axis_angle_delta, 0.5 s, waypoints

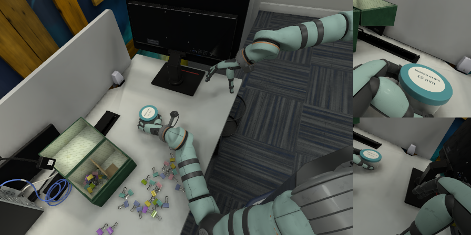R 545 201 138, -18 30 -94, 86 51 0, 81, tips 12 -12 103, 18 91 104, 3 91 104. L 592 479 18, 90 -11 -42, -12 -99 0, 60, tips 13 -5 105, 18 -77 106, 3 -77 105. Camera 111 457 676, 55 -10 -83, -33 -94 -11

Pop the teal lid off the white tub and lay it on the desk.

right position: 0.0 0.0 0.0; thumb: 0.0 0.0 0.0; index: 0.0 0.0 0.0; middle: 0.0 0.0 0.0
left position: -0.2 -0.5 2.3; rotation: -0.26 0.14 -0.95 0.5; gripper: 4.3; thumb: 0.2 -3.1 -0.5; index: -0.1 2.1 -0.1; middle: 0.0 1.2 -0.2
